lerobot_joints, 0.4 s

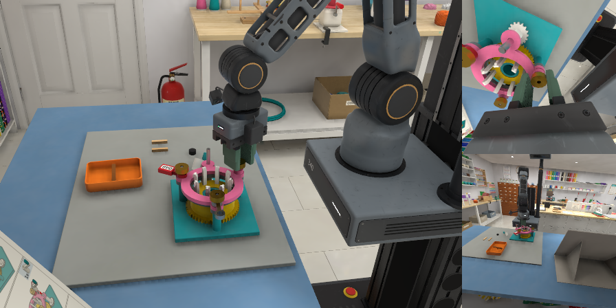R joints -12 7 130 -1 44 71, 381 66 113, 0 -1 -100, -86 -52 1, 27. Torso joints 510. Base. Camera 529 799 573, -15 -84 -52, -99 16 3
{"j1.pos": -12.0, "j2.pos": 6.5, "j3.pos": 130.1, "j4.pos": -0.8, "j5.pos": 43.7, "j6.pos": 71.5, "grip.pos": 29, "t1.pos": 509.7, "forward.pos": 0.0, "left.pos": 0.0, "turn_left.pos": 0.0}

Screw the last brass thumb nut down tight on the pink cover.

{"j1.pos": -11.9, "j2.pos": 6.6, "j3.pos": 130.1, "j4.pos": -0.6, "j5.pos": 43.7, "j6.pos": 127.8, "grip.pos": 0, "t1.pos": 509.7, "forward.pos": 0.0, "left.pos": 0.0, "turn_left.pos": 0.0}
